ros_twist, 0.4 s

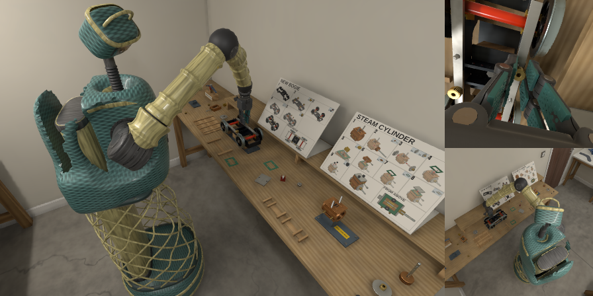R 681 255 115, 1 -1 -100, 98 19 0, 15. Base. Camera 226 -985 883, 19 78 -60, 96 -26 -4

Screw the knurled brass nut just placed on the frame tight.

twist: {linear: {x: -0.001, y: -0.002, z: 0.013}, angular: {x: -0.01, y: 0.01, z: 0.91}}
gripper: {position: 0.030}
cmd_vel: {linear: {x: 0.000, y: 0.000}, angular: {z: 0.000}}
